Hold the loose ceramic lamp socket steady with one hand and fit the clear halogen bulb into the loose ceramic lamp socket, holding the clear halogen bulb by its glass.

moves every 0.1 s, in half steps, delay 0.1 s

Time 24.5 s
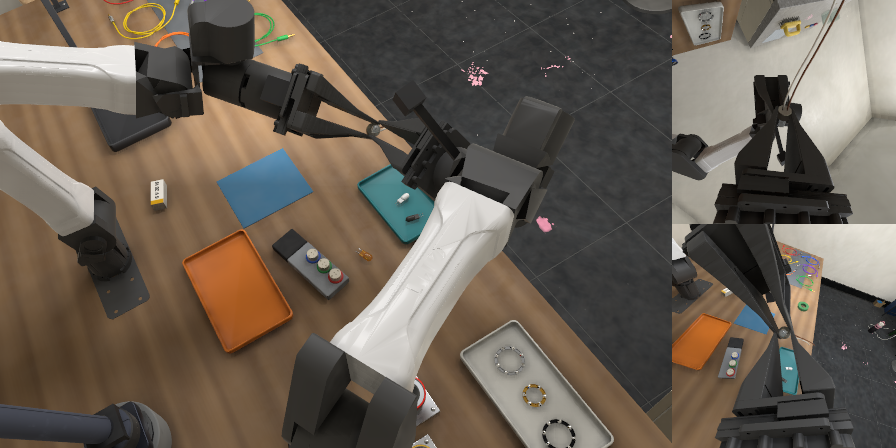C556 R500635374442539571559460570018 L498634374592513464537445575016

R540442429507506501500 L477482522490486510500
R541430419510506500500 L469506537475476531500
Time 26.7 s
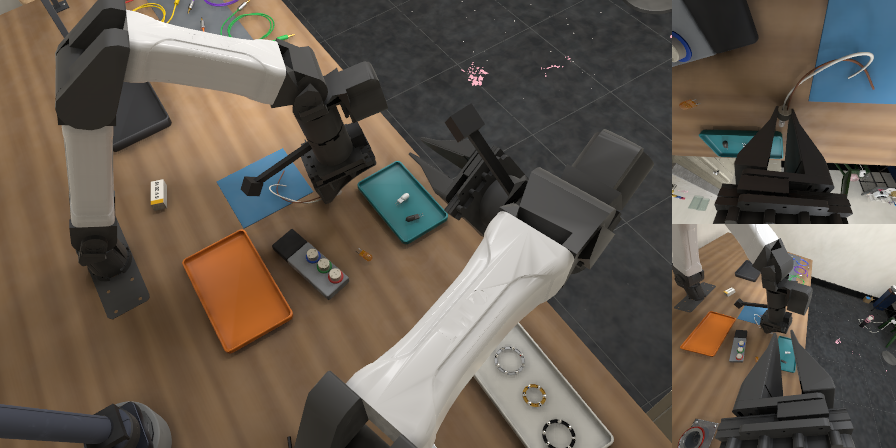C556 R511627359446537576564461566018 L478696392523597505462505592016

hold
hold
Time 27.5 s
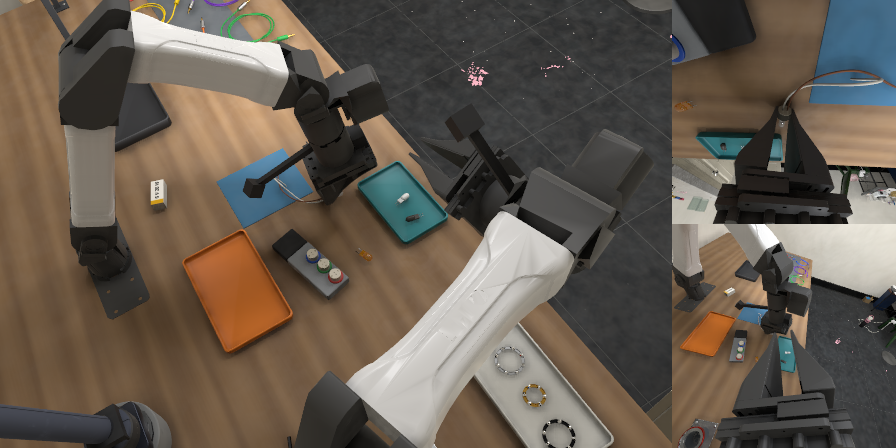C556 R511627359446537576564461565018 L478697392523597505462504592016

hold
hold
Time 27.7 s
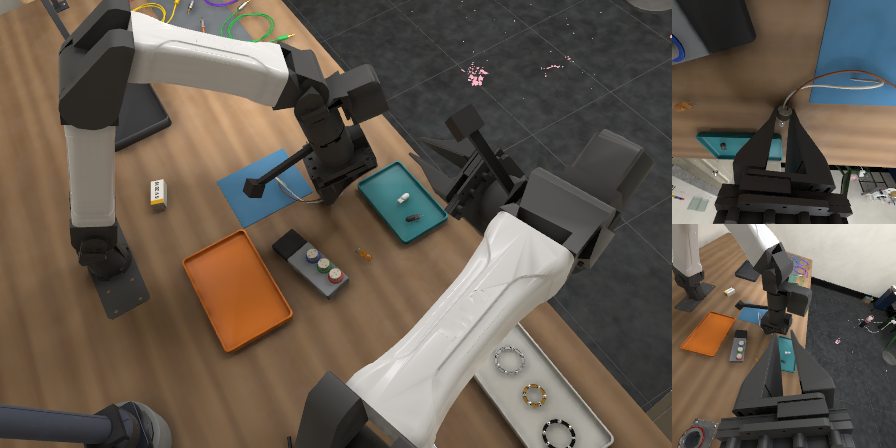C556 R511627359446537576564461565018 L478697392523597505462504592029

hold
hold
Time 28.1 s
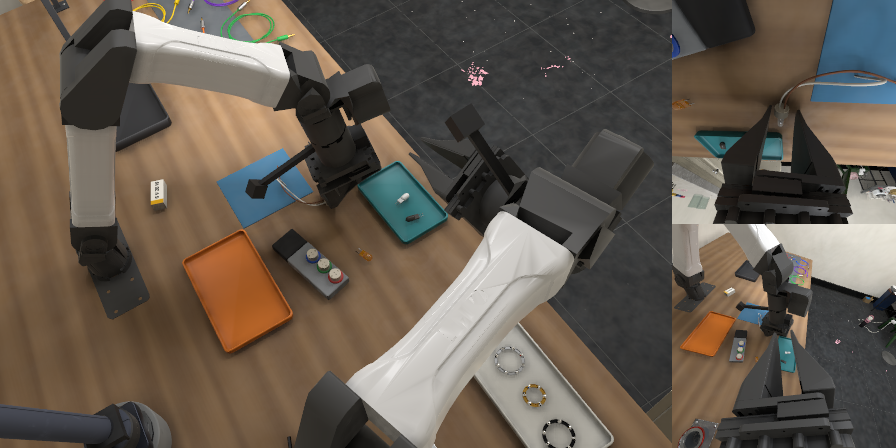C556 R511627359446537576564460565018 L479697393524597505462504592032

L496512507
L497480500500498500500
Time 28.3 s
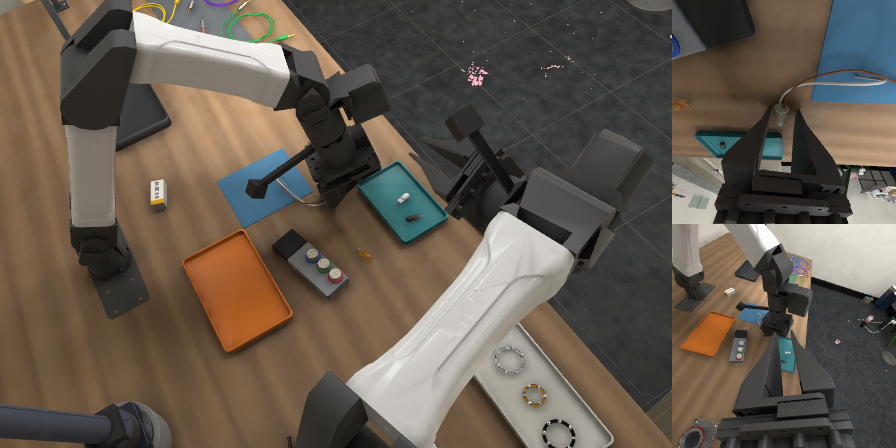C556 R511627359446537576564460565018 L479697393524597505462504592032

L495440493498498496500
L485398493498496493500
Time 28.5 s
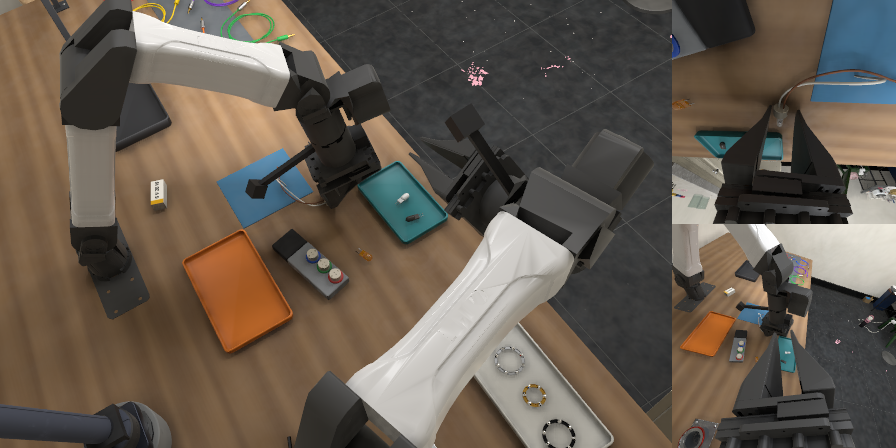C556 R511627359446537576564460565018 L479697393524597505462504592032

L474360494
L468346494500498487500
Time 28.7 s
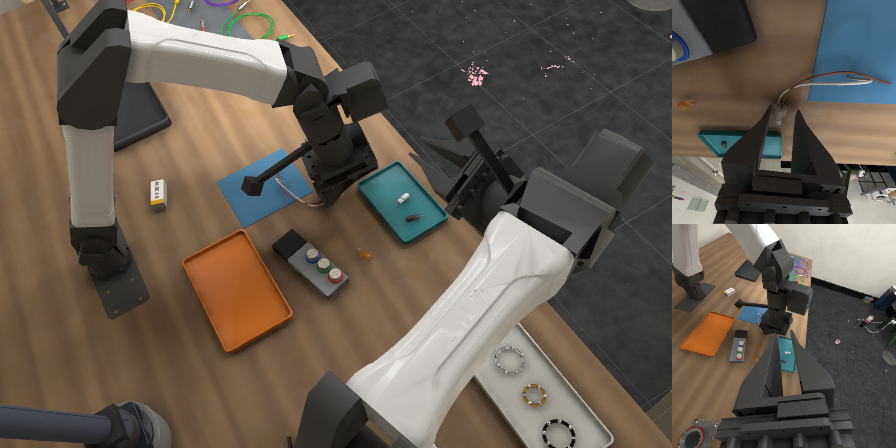C556 R511627359446537576564460565018 L478693392523597505461505592032

L462360492500502490500
L455402491
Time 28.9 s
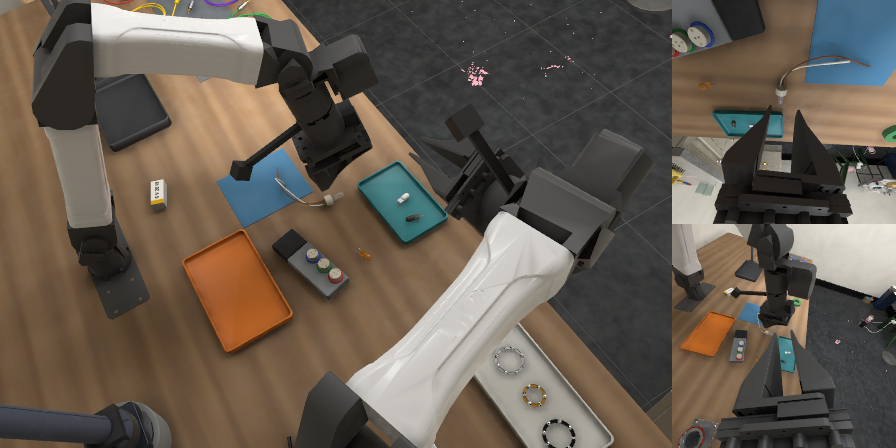C556 R511627359446537576564460565018 L477680392529596506462506592032

L455440489
L465468492
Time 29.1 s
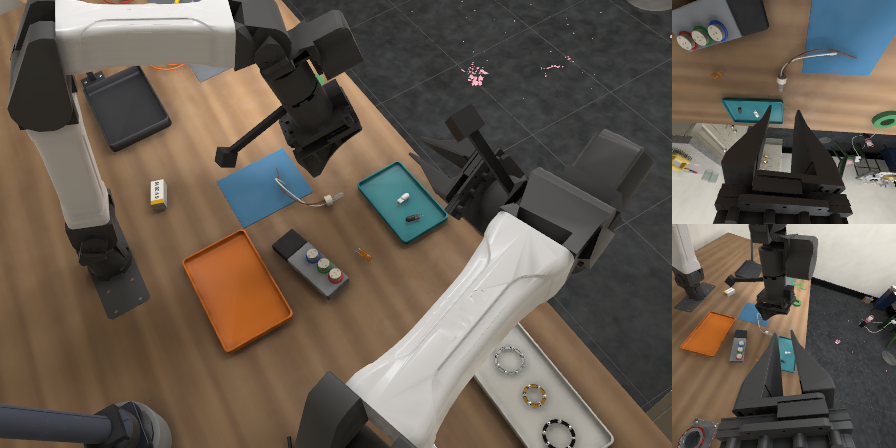C556 R511627359446537576564460565018 L475673391531595507462506592032

hold
hold
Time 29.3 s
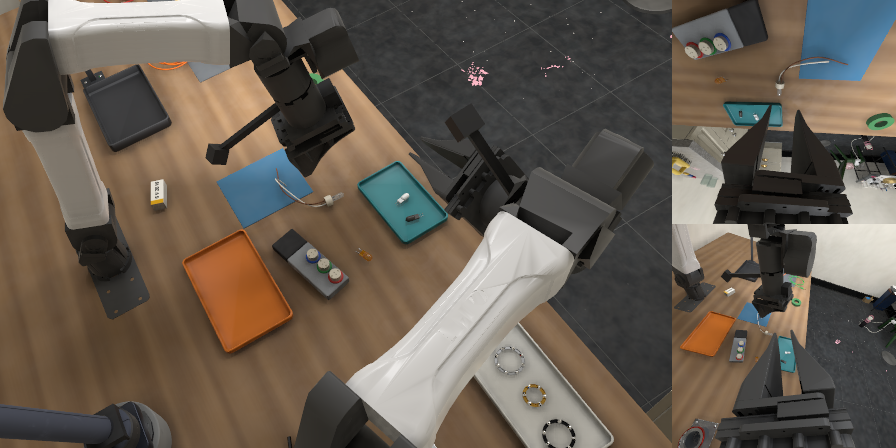C556 R511627359446537576564460565018 L472672391527596506462506592032

hold
hold
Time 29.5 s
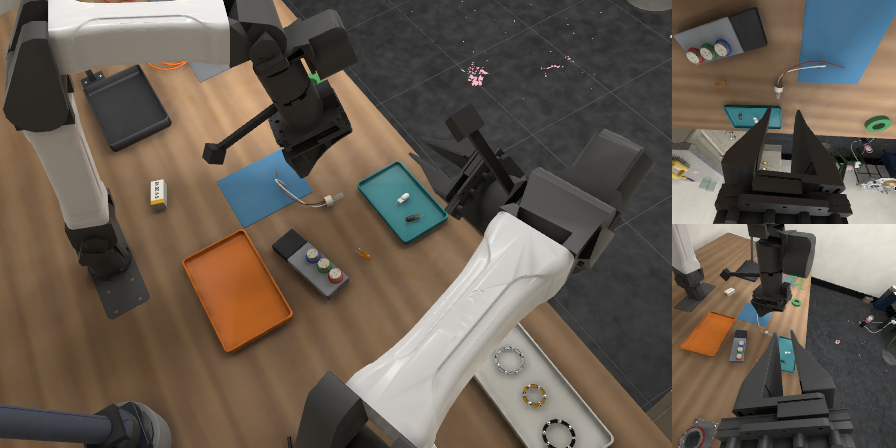C556 R511627359446537576564460565018 L471672390526597505462505592032

hold
L503478503501502493500
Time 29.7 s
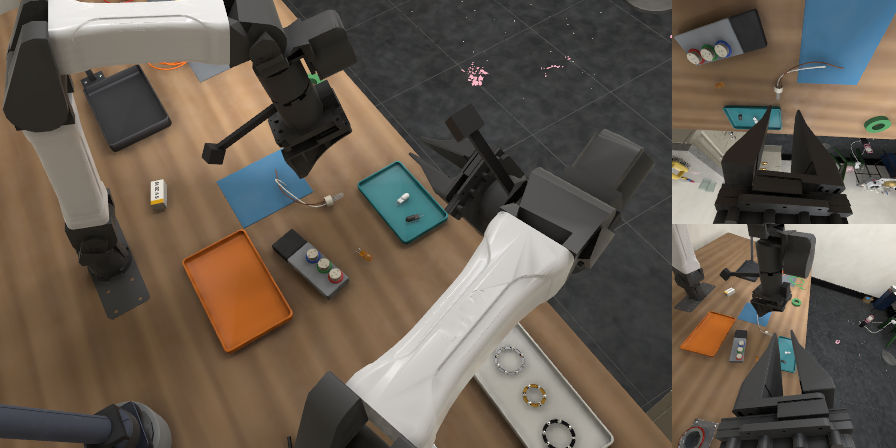C556 R511627359446537576564460565018 L471673390525597505462505592032

hold
hold
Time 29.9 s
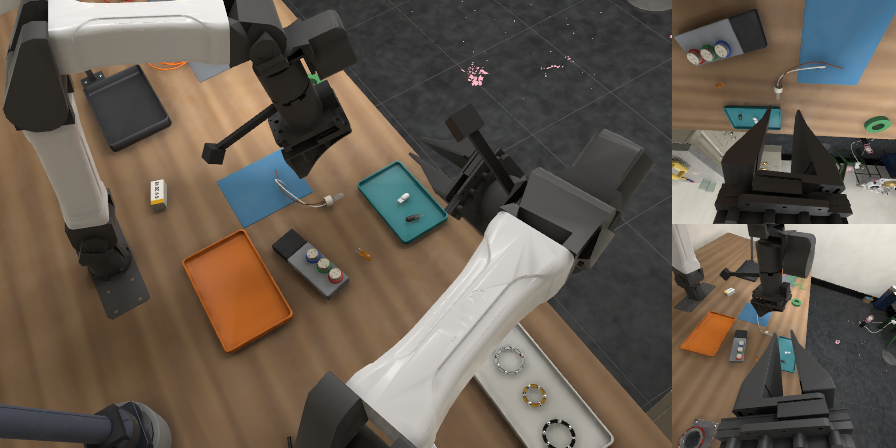C556 R511627359446537576564460565018 L471672390525597505462505592032

hold
L503480503
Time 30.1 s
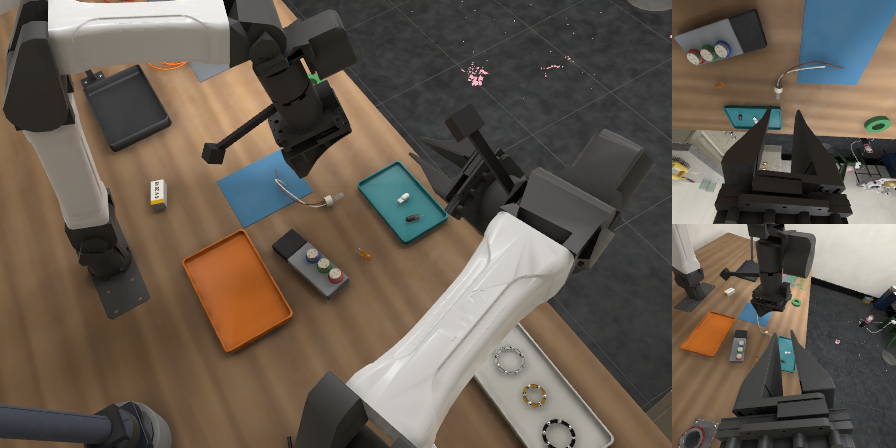C556 R511627359446537576564460565018 L471672390525597505462505592032

hold
hold
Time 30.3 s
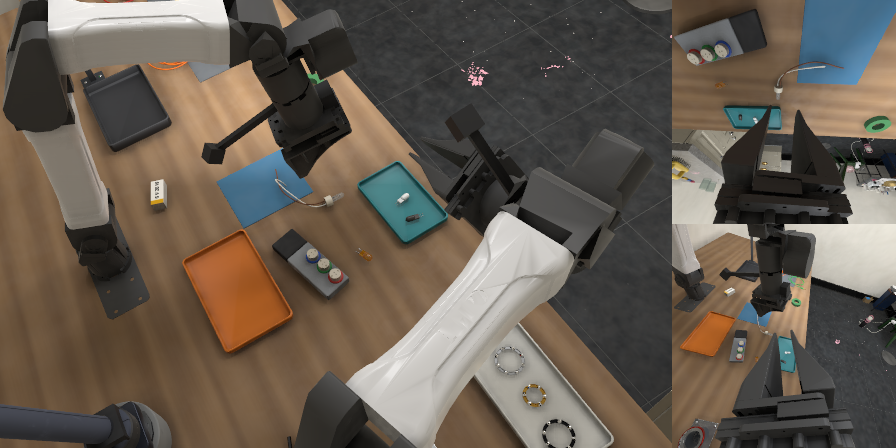C556 R511627359446537576564460565018 L471672390526597505462505592032

done
